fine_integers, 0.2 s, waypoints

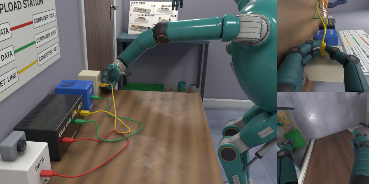R 526 -342 300, 0 0 -100, 0 100 0, 126, tips 0 -75 146, 12 74 147, -12 74 147. L 610 441 50, -15 98 -10, 10 11 99, 6, tips 0 12 145, 12 -10 146, -12 -10 146. Base. Camera 39 1422 474, 36 -85 -38, -92 -39 1
52568,-34232,29973,5,31399,21,12610,0,-7489,14559,1152,7363,14674,-1152,7364,14674,60978,44099,5044,327,-22041,-19792,559,0,1223,14456,1152,-1045,14633,-1152,-1046,14631,0,0,0

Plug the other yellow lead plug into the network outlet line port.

52738,-34142,29915,6,31417,13,12610,0,-7487,14559,1152,7360,14675,-1151,7360,14675,61316,44349,5044,269,-22110,-19869,0,0,-935,13374,1151,692,13822,-1152,754,13832,13,12,-1
